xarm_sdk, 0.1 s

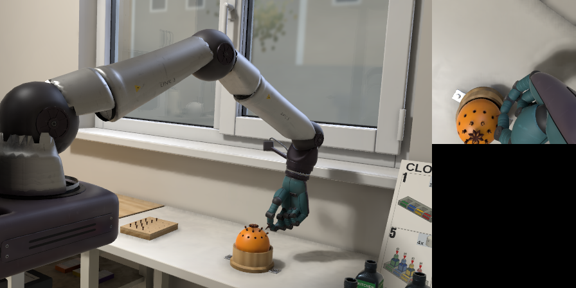R 606 -121 83, -72 17 -68, 69 0 -73, 0, tips 18 37 106, 19 52 108, 7 44 64, -10 42 57, -22 41 52. Base. Camera -366 -612 410, 82 56 -12, 56 -82 5
arm.set_servo_cartesian([606.2, -121.2, 82.8, -133.0, -6.7, 83.0])
arm.set_gripper_position(0)
arm.move_thumb(17.6, 37.4, 106.3)
arm.move_index(19.4, 52.3, 108.0)
arm.move_middle(6.5, 44.4, 64.4)
arm.move_ring(-10.0, 41.8, 57.5)
arm.move_little(-21.5, 41.0, 52.4)
base.move(0.0, 0.0, 0.0)

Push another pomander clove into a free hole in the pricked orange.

arm.set_servo_cartesian([602.5, -119.2, 80.0, -133.0, -6.7, 83.0])
arm.move_thumb(18.5, 41.5, 104.4)
arm.move_index(19.2, 49.1, 106.2)
arm.move_middle(6.5, 44.4, 64.3)
arm.move_ring(-10.5, 41.3, 57.9)
arm.move_little(-21.2, 41.0, 52.4)
base.move(0.0, 0.1, 0.0)
